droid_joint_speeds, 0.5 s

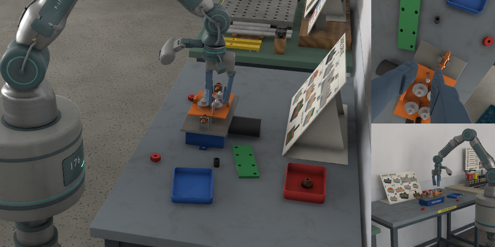R joints -19 28 104 1 49 -82, 534 177 158, -1 1 -100, -98 -19 1, 28. Torso joints 208. Base. Camera 867 -1450 941, -22 86 -46, 97 25 2

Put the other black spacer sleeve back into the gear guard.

[0.33, 0.21, 0.05, 0.00, -0.26, -0.64, 0.69, 0.000, 0.000, 0.000, 0.000]
